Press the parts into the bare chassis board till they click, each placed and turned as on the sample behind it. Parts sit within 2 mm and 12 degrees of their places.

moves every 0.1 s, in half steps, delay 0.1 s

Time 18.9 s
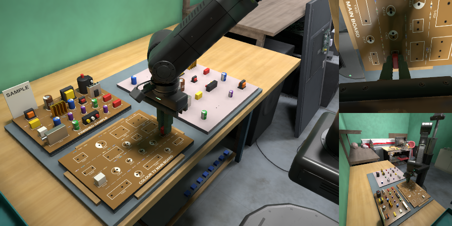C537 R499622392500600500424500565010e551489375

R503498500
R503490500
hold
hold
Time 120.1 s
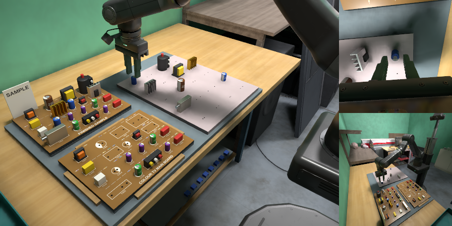C537 R471617460500600500424500565031e537514412

hold
R502500499
R503510497
R503522497
R503526500
R503522500
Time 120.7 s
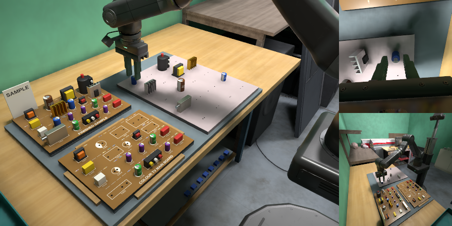C537 R471620460500600500424500565031e536515412

R502514499
R502506499500500500468
hold
hold
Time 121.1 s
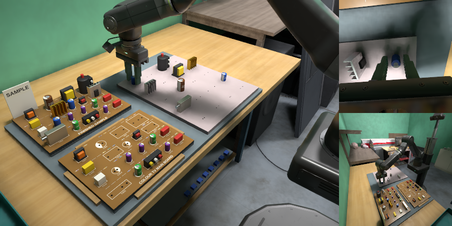C537 R471623460500600500424500565031e535517412

hold
hold
hold
R502496499
